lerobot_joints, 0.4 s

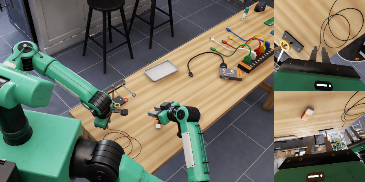R joints -11 57 22 124 97 -70 -36, 474 -361 108, 45 67 -59, -83 56 1, 33. L joints 94 -6 -99 107 -104 85 18, 400 -166 56, 27 -3 -96, -95 12 -27, 17. Torso joints 559. Base. Camera -382 -404 1119, 69 10 -72, 19 -98 4
{"right_j1.pos": -10.7, "right_j2.pos": 56.9, "right_j3.pos": 22.3, "right_j4.pos": 123.6, "right_j5.pos": 97.2, "right_j6.pos": -70.2, "right_j7.pos": -35.6, "right_grip.pos": 30, "left_j1.pos": 93.9, "left_j2.pos": -6.3, "left_j3.pos": -98.9, "left_j4.pos": 107.1, "left_j5.pos": -104.4, "left_j6.pos": 84.6, "left_j7.pos": 18.1, "left_grip.pos": 15, "t1.pos": 559.0, "forward.pos": 0.0, "left.pos": 0.0, "turn_left.pos": 0.0}

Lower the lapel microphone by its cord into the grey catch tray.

{"right_j1.pos": -10.7, "right_j2.pos": 56.0, "right_j3.pos": 22.5, "right_j4.pos": 123.2, "right_j5.pos": 98.1, "right_j6.pos": -70.1, "right_j7.pos": -37.9, "right_grip.pos": 30, "left_j1.pos": 92.7, "left_j2.pos": -6.8, "left_j3.pos": -100.2, "left_j4.pos": 106.2, "left_j5.pos": -105.9, "left_j6.pos": 83.6, "left_j7.pos": 18.0, "left_grip.pos": 15, "t1.pos": 559.0, "forward.pos": 0.1, "left.pos": -0.3, "turn_left.pos": 0.0}
